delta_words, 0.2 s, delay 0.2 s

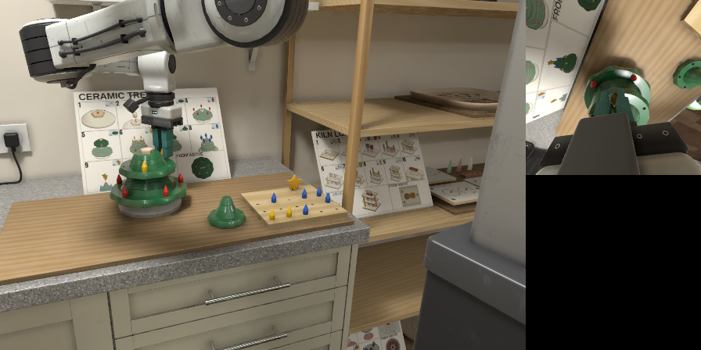R -250 310 1034, 0 100 0, 88 0 -47, 16. Base. Camera 450, 1 34 94, 100 -2 0

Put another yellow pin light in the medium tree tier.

R up 5 open 12 B500500500
